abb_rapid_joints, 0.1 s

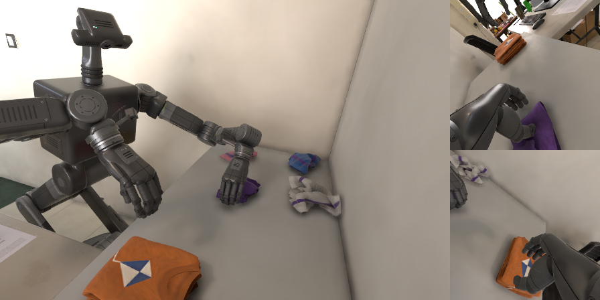R joints 125 63 -100 123 -104 74 -121, 478 -230 963, 0 0 -100, 100 8 0, 50, tips 15 14 124, 21 79 125, 4 79 125, -12 79 122, -28 81 110. L joints 68 28 -46 81 84 -85 -46, 552 101 822, 1 1 -100, -7 100 1, 44, tips 15 -18 125, 21 -76 125, 4 -76 125, -13 -77 122, -28 -78 109. Torso joints 189. Base. Camera 827 -562 1304, -38 83 -40, 89 45 9
T_ROB_R: MoveAbsJ [124.7,62.6,-100.4,123.2,-104.3,73.6,-121.1], vmax, fine, tool0;
T_ROB_R: g_MoveTo 49.7;
T_ROB_R: Set_thumb [15.3,14.4,124.4];
T_ROB_R: Set_index [21.1,79.1,125.2];
T_ROB_R: Set_middle [3.8,79.1,125.2];
T_ROB_R: Set_ring [-12.5,79.3,121.8];
T_ROB_R: Set_little [-27.9,81.5,109.6];
T_ROB_L: MoveAbsJ [68.2,27.7,-46.0,81.2,83.8,-85.1,-45.7], vmax, fine, tool0;
T_ROB_L: g_MoveTo 43.5;
T_ROB_L: Set_thumb [14.9,-17.8,124.8];
T_ROB_L: Set_index [21.3,-76.2,124.9];
T_ROB_L: Set_middle [3.8,-76.5,125.5];
T_ROB_L: Set_ring [-12.5,-77.1,121.9];
T_ROB_L: Set_little [-27.7,-78.3,109.4];
Set_torso [189.2];
Set_base [0.0,0.0,0.0];

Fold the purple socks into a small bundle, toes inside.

T_ROB_R: g_MoveTo 49.6;
T_ROB_R: Set_thumb [15.0,13.8,124.6];
T_ROB_R: Set_middle [3.9,78.7,125.1];
T_ROB_R: Set_ring [-12.4,78.7,121.9];
T_ROB_R: Set_little [-27.8,81.6,109.5];
T_ROB_L: MoveAbsJ [67.9,27.8,-45.9,81.1,83.8,-84.9,-45.9], vmax, fine, tool0;
T_ROB_L: g_MoveTo 44.5;
T_ROB_L: Set_thumb [15.0,-16.8,124.7];
T_ROB_L: Set_middle [3.8,-77.1,125.6];
T_ROB_L: Set_ring [-12.5,-77.5,121.9];
T_ROB_L: Set_little [-27.6,-77.6,109.5];
Set_base [-0.1,0.0,0.0];
